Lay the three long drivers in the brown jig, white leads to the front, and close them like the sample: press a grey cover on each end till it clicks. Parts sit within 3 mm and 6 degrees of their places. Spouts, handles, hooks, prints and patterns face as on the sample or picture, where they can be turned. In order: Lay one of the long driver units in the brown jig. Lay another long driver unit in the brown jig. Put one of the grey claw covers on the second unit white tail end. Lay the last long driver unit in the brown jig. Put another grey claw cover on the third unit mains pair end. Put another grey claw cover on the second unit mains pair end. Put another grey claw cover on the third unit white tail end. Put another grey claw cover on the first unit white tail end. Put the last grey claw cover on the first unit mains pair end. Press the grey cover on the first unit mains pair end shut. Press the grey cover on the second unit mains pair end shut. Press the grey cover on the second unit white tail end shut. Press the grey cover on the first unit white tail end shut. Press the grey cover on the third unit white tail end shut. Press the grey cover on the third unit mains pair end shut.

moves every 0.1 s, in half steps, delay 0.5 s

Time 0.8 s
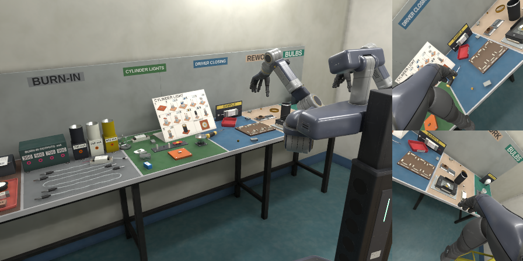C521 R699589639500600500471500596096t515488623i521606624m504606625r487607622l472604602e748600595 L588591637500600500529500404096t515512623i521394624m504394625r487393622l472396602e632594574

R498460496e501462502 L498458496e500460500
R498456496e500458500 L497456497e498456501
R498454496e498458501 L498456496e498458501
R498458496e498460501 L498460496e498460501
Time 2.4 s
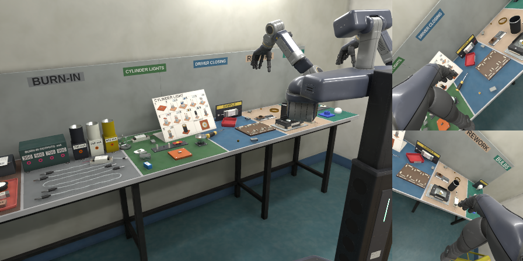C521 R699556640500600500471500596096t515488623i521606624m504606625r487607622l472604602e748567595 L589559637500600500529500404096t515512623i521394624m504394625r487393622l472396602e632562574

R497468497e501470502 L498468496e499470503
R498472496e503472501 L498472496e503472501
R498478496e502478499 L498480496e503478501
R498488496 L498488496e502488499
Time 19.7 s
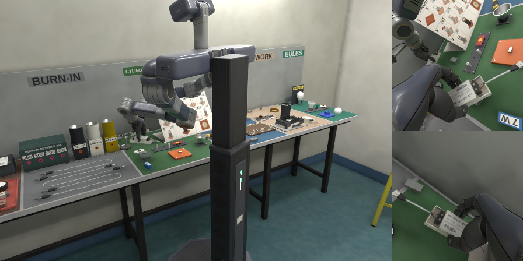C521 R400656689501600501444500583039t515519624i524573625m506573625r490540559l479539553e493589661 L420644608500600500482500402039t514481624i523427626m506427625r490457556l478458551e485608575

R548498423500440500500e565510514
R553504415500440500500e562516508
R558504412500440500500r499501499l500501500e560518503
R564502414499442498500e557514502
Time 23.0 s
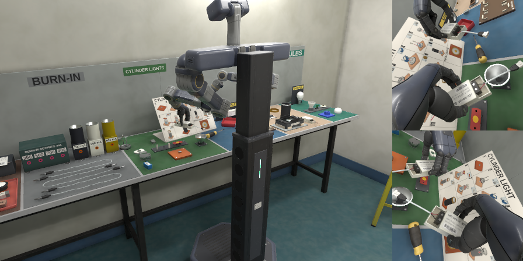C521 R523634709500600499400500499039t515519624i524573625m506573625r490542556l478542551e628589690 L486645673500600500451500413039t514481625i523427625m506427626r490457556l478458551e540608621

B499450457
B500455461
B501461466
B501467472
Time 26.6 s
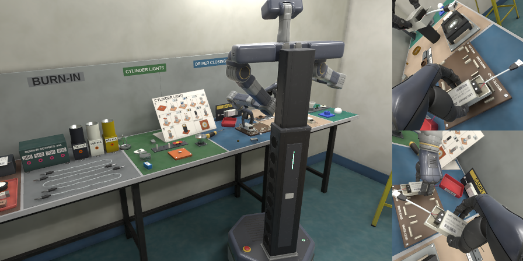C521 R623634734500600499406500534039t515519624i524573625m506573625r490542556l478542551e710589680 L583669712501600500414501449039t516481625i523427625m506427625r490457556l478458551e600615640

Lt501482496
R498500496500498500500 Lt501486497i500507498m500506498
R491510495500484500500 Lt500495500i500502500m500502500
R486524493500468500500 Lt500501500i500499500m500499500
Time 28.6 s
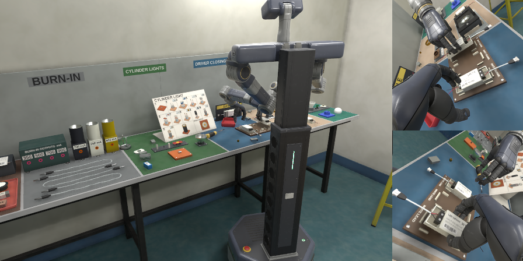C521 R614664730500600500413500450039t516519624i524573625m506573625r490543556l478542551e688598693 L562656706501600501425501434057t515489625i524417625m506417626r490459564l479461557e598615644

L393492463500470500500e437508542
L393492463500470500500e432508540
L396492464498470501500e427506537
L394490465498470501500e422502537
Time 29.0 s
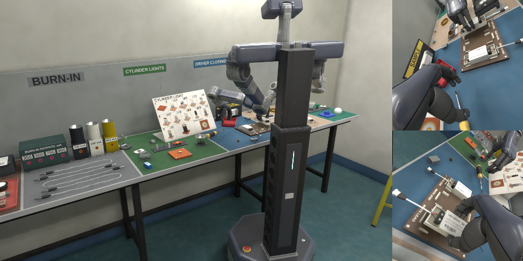C521 R614665730500600500413500450039t516519624i524573625m506573625r490543556l478542551e688599693 L539654698501600501442501418057t515489625i524417625m506417626r490460566l478461559e589617652

L393490463500470500500e419496534
L393490463501470502500e417492531
L393490463501470502500e416488527
L393488463501470502500e412484524
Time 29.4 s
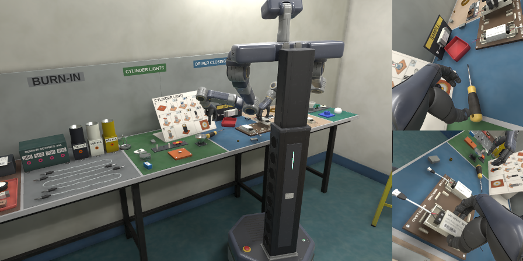C521 R614664730500600500413500450039t516519624i524573625m506573625r490543556l478542551e688598693 L515652690501600500463501407057t515489625i524417625m506417626r490460566l478461560e574619661

L395486462500470500500e412480518
L395486462498470501500e413476511
L395488462499472503500e415474505
L394488465501472502500e416472501
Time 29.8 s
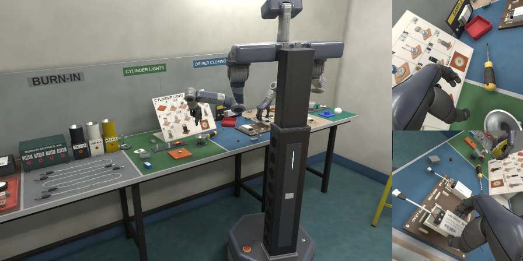C521 R614664730500600500413500450039t516519624i524573625m506573625r490543556l478542551e688598693 L492650683501600501484501401057t515489625i524417625m506417626r490460566l478461560e555617668

L395488466500472500500e418468496
L394488469500472500500e420466490
L392490476499472503500e425464486
L393494484499474503500e431464481
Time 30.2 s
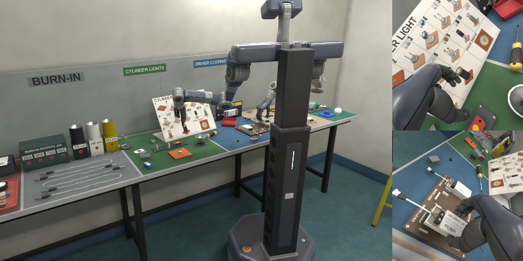C521 R614664730500600500413500450039t516519624i524573625m506573625r490543556l478542551e688598693 L468648675501600500506500400057t515489625i524417625m506417626r490460566l478461560e535612671

L398504504499476503500e441466479
L408518524499480503500e450472480
L439530526
L471536519502496504500
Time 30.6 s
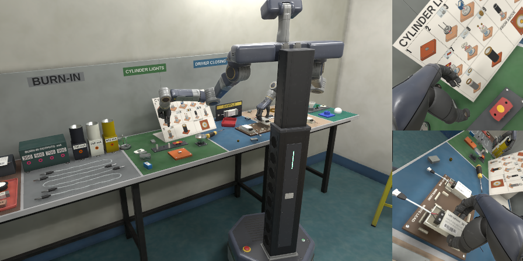C521 R614664730500600500413500450039t516519624i524573625m506573625r490543556l478542551e688599693 L444646668502600500527500404057t515489625i524417625m506417626r490460566l478461560e516604669

L491524510
hold
hold
hold
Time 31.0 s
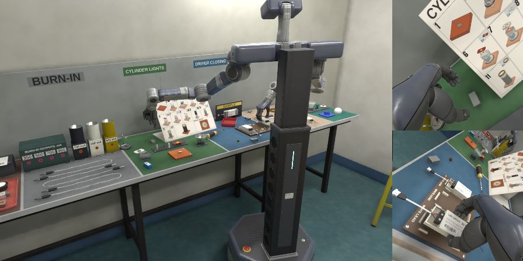C521 R614664730500600500413500450039t516519624i524573625m506573625r490543556l478542551e688598693 L425649671501600499540499408057t515489625i524417625m506417626r490460566l478461560e505598663

hold
L504498500
R504498498
L504498498
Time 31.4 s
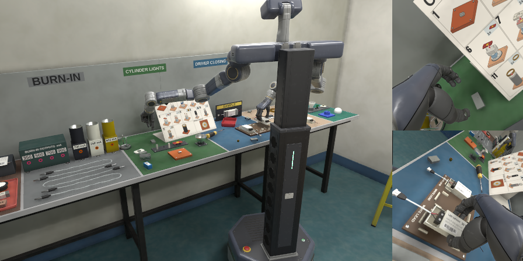C521 R614664730500600500413500450039t516519624i524573625m506573625r490543556l478542551e688598693 L423653672500600500541500409057t515489625i524417625m506417626r490460566l478461560e505599663

hold
R502500499
hold
R501504497
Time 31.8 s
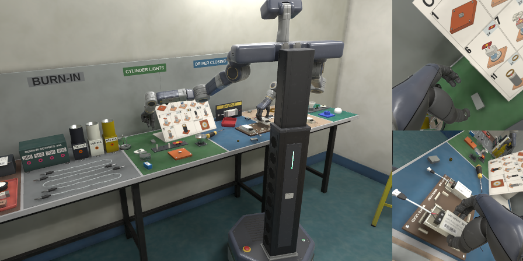C521 R614664730500600500413500450039t516519624i524573625m506573625r490543556l478542551e688598693 L424653673500600500541500409057t515489625i524417625m506417626r490460566l478461560e505599663

R502514495500498500500
R502524495
R501526497500498500500
R501522497t500518496i498491498m501491497
R501518497
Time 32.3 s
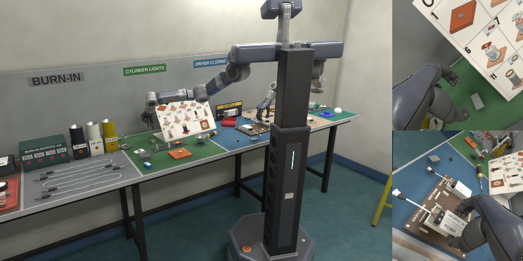C521 R614665730500600500413500450039t516519624i524573625m505573625r490543556l478542551e688599693 L424653672500600500541500409057t515489625i524417625m506417626r490460566l478461560e505599663

R503512497
hold
R502500499
hold
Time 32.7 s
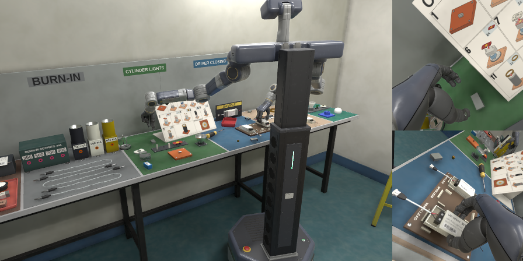C521 R614670730500600500414500449039t516519624i524573625m506573625r490543556l478542551e686601693 L424653672500600500541500409057t515489625i524417625m506417626r490460566l478461560e505599663

hold
Lt500501500i500499500m500501499
Lt500506500i498493501m499511496
Lt500514500i495485500m499527481
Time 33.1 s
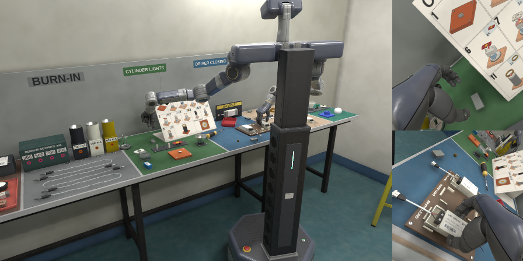C521 R614672730500600500414500449038t515519624i523573625m507572625r490543556l478542551e685602692 L424653672500600500541500409057t515489625i524417625m506417626r490460566l478461560e505599663

Lt500519499i494483500m499534464
Lt501518498i494484497m500527459
Li498491498m500511470
Li497496499m501504487
Lt500501500i499499500m501502493
Lm501501496
Rt500509498i500495499m500496499 L504506498t499488501i499507501
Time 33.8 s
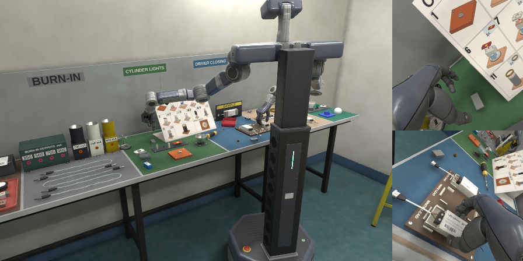C521 R614672730500600500414500449038t515519624i523573625m507572625r490543556l478542551e685602693 L424653672500600500541500409065t515505625i519401626m505449599r490460566l478461560e505599663

Rt501500500i500499500m500499500 L503520497t500487501i500512501
Rt500499500i500502500m500501500 L504540494t500486501i500512501
Rt500498500i500503500m500503500 L504560494i500513500
Rt500497500i500504500m500504500 L504562494i500511500
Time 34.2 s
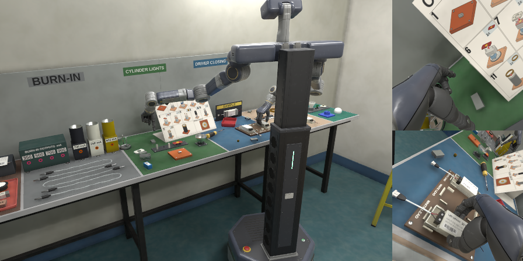C521 R614672730500600500414500449038t515519624i523573625m507572625r490543556l478542551e685602693 L424653672500600500541500409072t515513623i516395624m506457577r490460566l478461560e505599663

Rt500497500i500504500m500504500 L504548494t500498498i500505500
R503490497m500504500r500499501l500499501 L502526495t500499500i500501500
R503470497r500499502l500500503 Lt500495500i500506500m500500499r500500499l501500499
R504448498500502500500i500501500r500498506l500499504e518476506 Lt500497500i500502500r501500500l501500500
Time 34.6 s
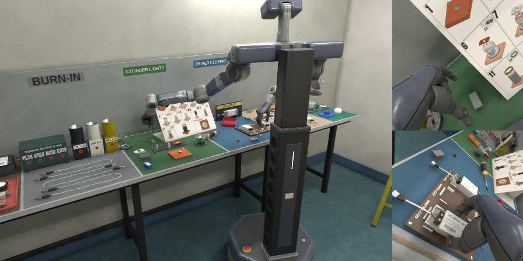C521 R614672730500600500414500449042t516517624i524574625m507574625r490543556l478542551e685602693 L424659672500600500541500409051t515498627i515407625m506456575r490460566l478461560e505602660

R506430500500506500500r500499504l501497504e526468506 L504498498t500497500r501500500
R519432499500522500500t500497500i500504500m500504500l501498505 Lt500497500r500500501
R535450496500544500500i500504500r500498503l500500503 L502498499t500497500i500505500r499500500
R546470496500558500500r500498503l500501503 Lt500490499i500512499m500500497r499500497l500500498
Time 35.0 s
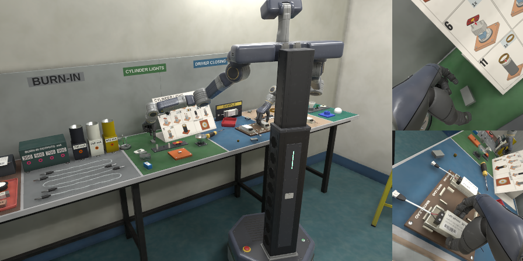C521 R614670730500600500414500449049t515514624i524578625m507578625r490542556l478541551e686601692 L424669671500600500541500409045t515495625i515415625m506456575r490460566l478461560e505605658

R550486494501564502500r500499503l501500502e563510434 Lt500499500i500501500m500500501r499500500l499500500
R550496494501566502500r500500502l501500501e557508430 Li500495500m500500501r500500501l500500501e497492503
R548500495500566500500l501499501e548508430 Ll500500501
R548500495498564501500r500501501e538510432
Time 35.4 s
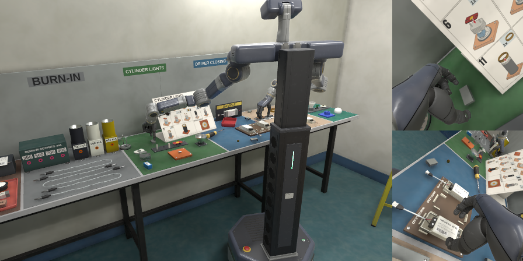C521 R617657730501600500408501460053t515513624i524580625m507581625r490541561l478539557e696597689 L424669671500600500541500409040t515491625i515417625m506456574r490460566l479461559e505605658

R548500495498564501500r500501501e533510434
R549500499500564500500r500501501
R551500502500564500500
R552498506500566500500
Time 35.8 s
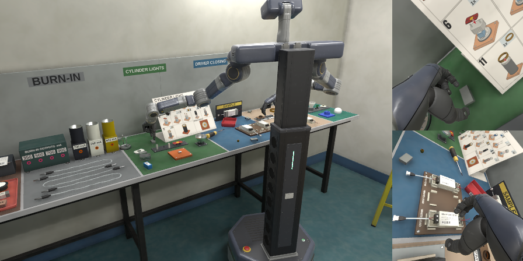C521 R627654729500600501400500508056t515511624i524582625m507583625r490539564l479540559e709599674 L424669671500600500541500409036t515488625i515419625m506456574r490460566l478461560e505604658

R555498507500566500500
R557498511500564500500
R557498517499564498500
R560498524499564498500
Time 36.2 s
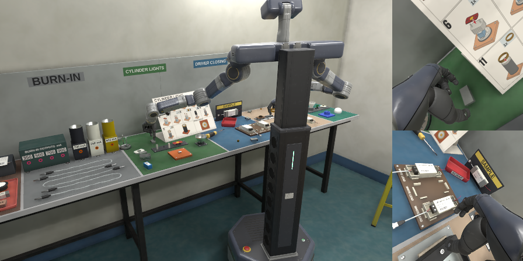C521 R638654729500600500416500554057t515511624i524582625m507583625r490540566l479539560e715602659 L424669671500600500541500409038t515489625i515417625m506456574r490460566l478461560e505604659

R564498529500564500500
R566498533500564500500e472528501
R568498537500566500500e475522517
R567496541500566500500
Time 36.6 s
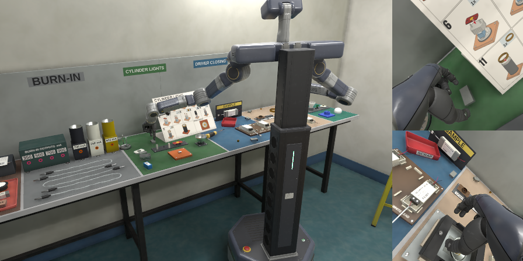C521 R650654731500600500451500587057t515511624i524582625m507583625r490540566l479539560e712609648 L424669671500600500541500409038t515489625i515417625m506456574r490460566l478461560e505604659

R568496543499564498500
R568496543499564498500
R571496544500564500500e486494554
R571496544502564499500e490484559
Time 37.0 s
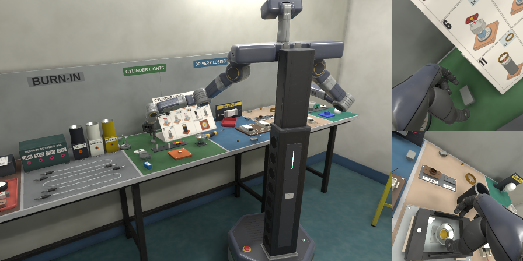C521 R663654738500600500498500600057t515511624i524582625m507583625r490540566l479539560e706615647 L424669671500600500541500409038t515489625i515417625m506456574r490460566l478461560e505604659

R570496542501564497500e489480566
R559496536500556500500e487480562
R545496529500544500500
R529496516502528499500
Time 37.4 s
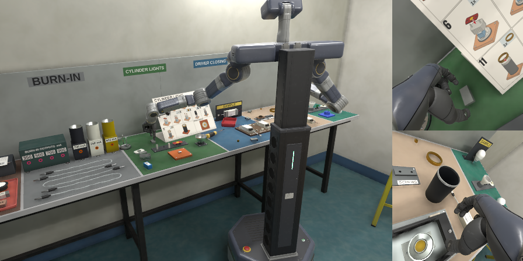C521 R678653748500600499546501589057t515511624i524582625m507583625r490540566l479539560e702616657 L424669671500600500541500409038t515489625i515417625m506456574r490460566l478461560e505604659

R513498505
hold
hold
hold
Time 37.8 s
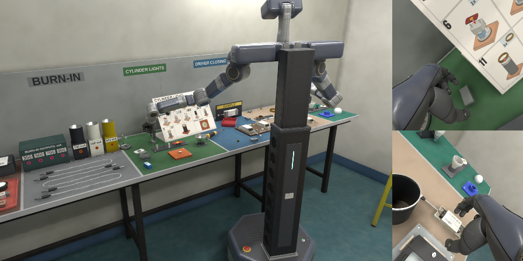C521 R692652757499600499580501560057t515511624i524582625m507583625r490540566l479539560e700612669 L425669671500600500541500409038t515489625i515417625m506456574r490460566l478461560e505604659

R499500498 L500514504
L498530510t500495500i500504500
L497536508t500494500i500505500
L499532503t500494500i500505500
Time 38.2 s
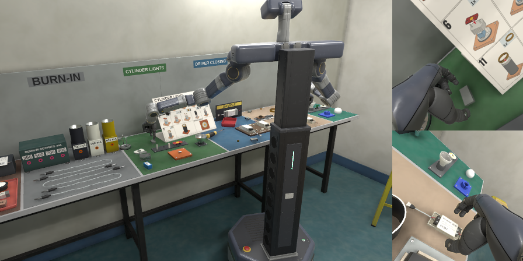C521 R695652759500600500585500553057t515511624i524582625m507583625r490540566l479539560e699612670 L425669671500600500541500409038t515489625i515417625m506456574r490460566l478461560e505604659

L502520499t500496500i500505500
Lt500496500i500505500
Li500505500
Lt500496500i500505500
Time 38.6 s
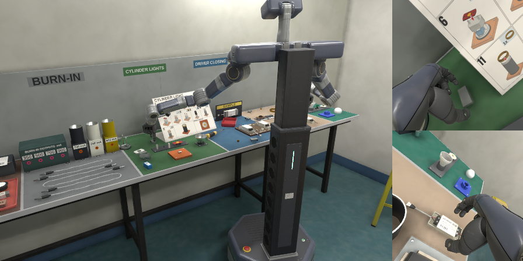C521 R694652759500600500584500554057t515511624i524582625m507583625r490540566l479539560e699612670 L424673673500600500541500409035t515488625i515419625m506456574r490460566l478461560e504605657

Lt500497499i500503499r500500499
Lt501490498i501509498m500500498r500500497l501500498
Lt501483497i502515497m500500497
Lt501483497i502516497r500500497l501499497
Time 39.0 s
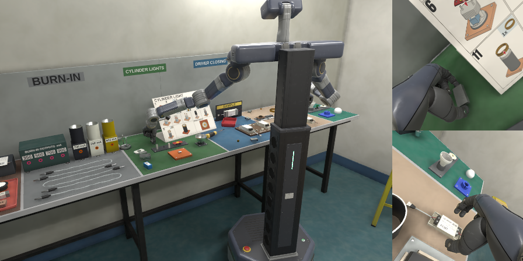C521 R694652759500600500584500554057t515511624i524582625m507583625r490540566l479539560e699612670 L424677673500600500541500409027t515482625i515425625m506456574r490460566l478461560e504605655

Lt501482497i502517497m500500497r500500497
Lm500500497r500500497l501500497
R510502498 L499486498m500500497r500500497l500500498
R524508501 L499466498t501483496m500500497r500500497l500500498
R537526500 L502442499
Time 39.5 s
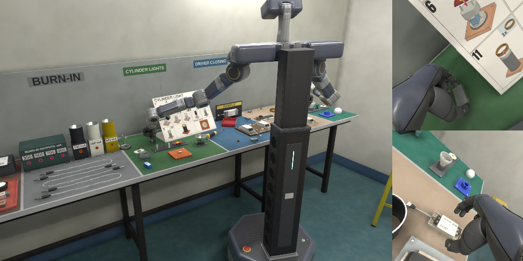C521 R694652759500600500584500554057t515511624i524582625m507583625r490540566l479539560e699612670 L424677673500600500541500409024t515480624i515427625m506456572r490460564l479461558e504605656

R544550501 L502418499m500500497r500499497l500499498
R537560500 L502400499e500470530
R521550498 L501392497i501518496m500500497l500499498e495464530
R508530499 L504390498e494464526
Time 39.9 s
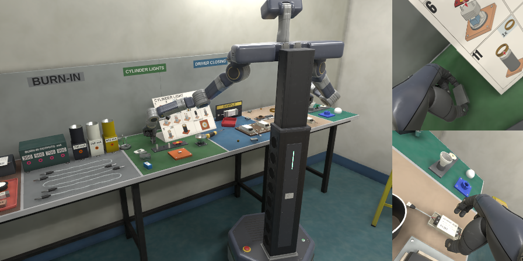C521 R696653759500600500584500554057t515511624i524582625m507583625r490540566l479539560e699612670 L424675673500600500541500409024t515480624i516427625m506456569r490460561l479460555e504605657

R502512499 L506390498499502498500i502518496m500499498r500499499l500499499e492464523
L527402502501508497500e505470526
L560424507499516498500
L587452515500522500500m500500499r499499499l500500499
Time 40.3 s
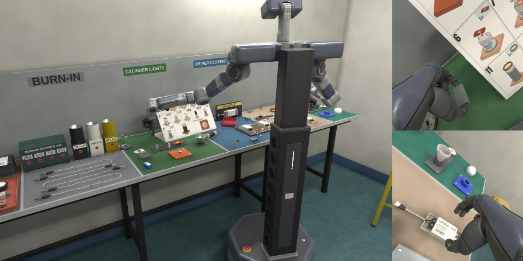C521 R703663759500600500584500554057t515511624i524582625m507583625r490540566l479539560e699614667 L424656673500600500541500409024t515480624i516427625m506456566r490459558l478459553e505599663

L603480517500526500500
L611496516499530498500e566528527
L612500518501530497500e568528523
L612502518501530497500e571530518
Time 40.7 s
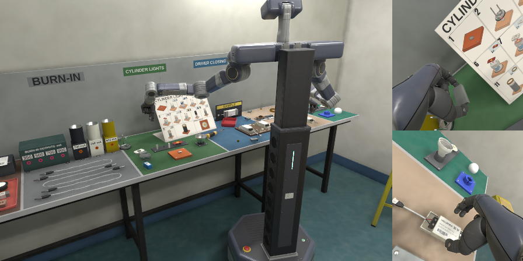C521 R704666759500600500584500554057t515511624i524582625m507583625r490540566l479539560e698615667 L428634673500600500537500407024t515480624i515427625m506455563r490459557l478458551e507594669

L611504516499530498500e575530512
L609500517500530500500e577500528
L609500517500528500500e583452554
L610502519499530498500e588428560
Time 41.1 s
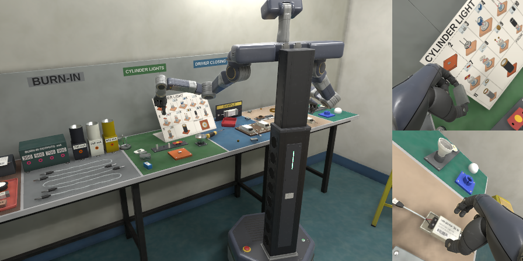C521 R704666760500600500584500554057t515511624i524582625m507583625r490540566l479539560e698615667 L450629677500600500518500402024t515480624i515427625m506455563r489458556l478458551e521600675

L613502520499530498500e588434543
L612502518499530498500e592448528
L611502516499530498500e595458514
L609500517499530498500e599460504
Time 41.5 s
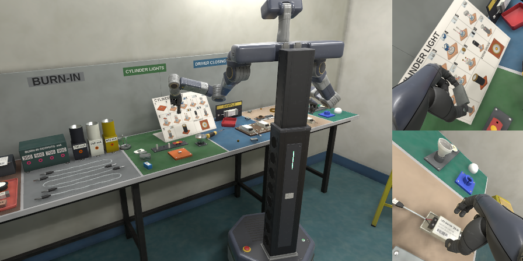C521 R704666759500600500584500554057t515511624i524582625m507583625r490540566l479539560e698615667 L474629682499600501497501400024t515480624i515427625m506455562r489458556l478458551e538599682

L607500518499530498500e602446500
L607502518499528498500e600428495
L609500517500528500500e597418483
L609498517500530500500e595410473
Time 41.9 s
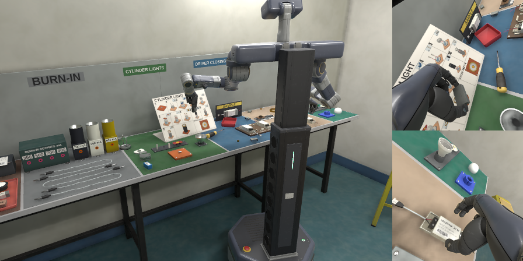C521 R704666760500600500584500554057t515511624i524582625m507583625r490540566l479539560e698615667 L499630686500600501475501403024t515480624i515427625m506455562r489458556l478458551e559587689

L608498515499530498500e590420462
L607500516499528498500e589450447
L605500518500528500500e589474434
L603510517500528500500e582486431
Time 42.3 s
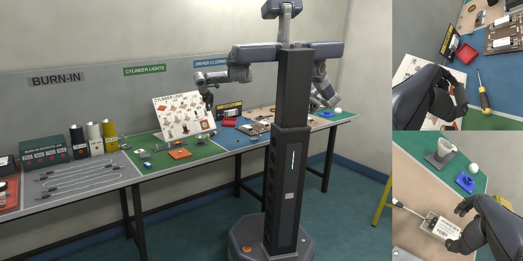C521 R704666760500600500584500554057t515511624i524582625m507583625r490540566l479539560e698615667 L523630690500600501455501411024t515480624i515427625m506455562r489458556l478458551e581572687

L596530516500526500500e563502439
L572558511502518499500
L537586506502510499500
L512588502
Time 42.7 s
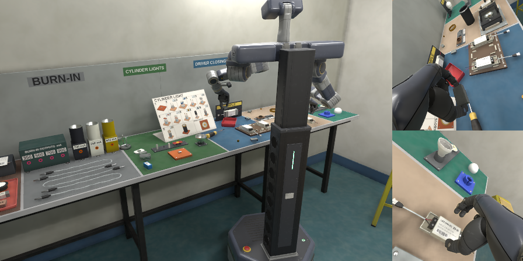C521 R704666760500600500584500554057t515511624i524582625m507583625r490540566l479539560e698614667 L547630695500600500436500423024t515480624i515427625m506455562r489458556l478458551e601560676

L499570498
L497542497
L497516497
L498502496500500500500
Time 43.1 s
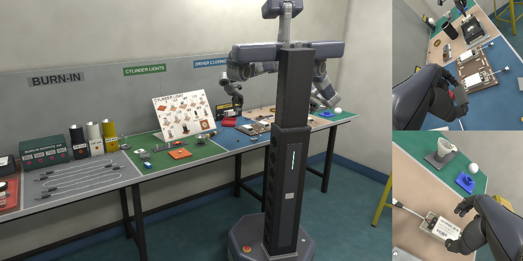C521 R704666759500600500584500554057t515511624i524582625m507583625r490540566l479539560e698614667 L566639698500600500424500435024t515480624i515427625m506455562r489458556l478458551e611565666

hold
Lt502483497r500499500
hold
hold
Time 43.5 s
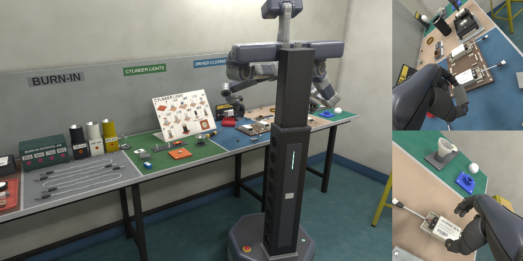C521 R704666760500600500584500554057t515511624i524582625m507583625r490540566l479539560e698614667 L566652698500600500424500435024t515480624i515427625m506455562r489458556l478458551e609572666

R497496497 L495498498
hold
R497498497 L497500497
R497498497
hold
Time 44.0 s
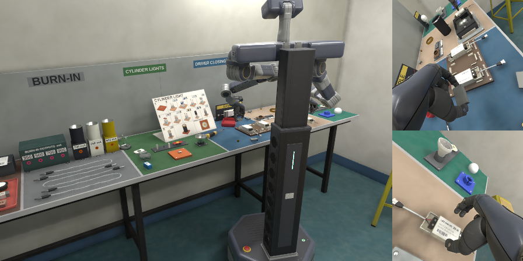C521 R704666760500600500584500554057t515511624i524582625m507583625r490540566l479539560e698614667 L566652698500600500424500435024t515480624i515427625m506455562r490457556l478458551e609572666

hold
R498508496500502500500
R495520493
R493528494
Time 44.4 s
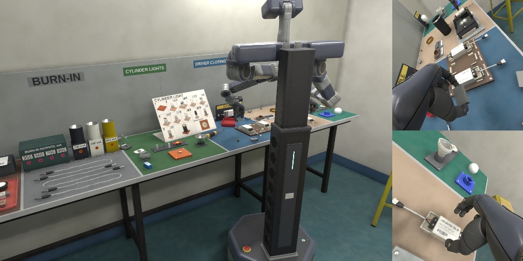C521 R704666759500600500584500554057t515511624i524582625m507583625r490540566l479539560e698614667 L566652698500600500424500435024t515480624i515427625m506455562r490457556l478458551e609572666

R496528495t500504500i500497500m500497500e500502504
R498524496t500505500i500495500m500495500e500500504
R499520498t500505500
R499512498t500505500i500495500m500495500
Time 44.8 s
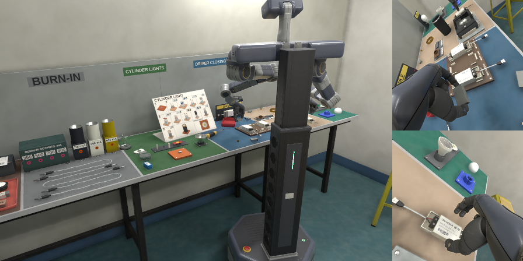C521 R703668759500600500585500553057t515511624i524582625m507583625r490540566l479539560e697615667 L566652698500600500424500435024t515480624i515427625m506455562r490457556l478458551e609572666

Ri500495500m500495500
R498498496t499504500m500495500
Rt499503500i500496500m500495500
Rt500499500i500501500m500498500
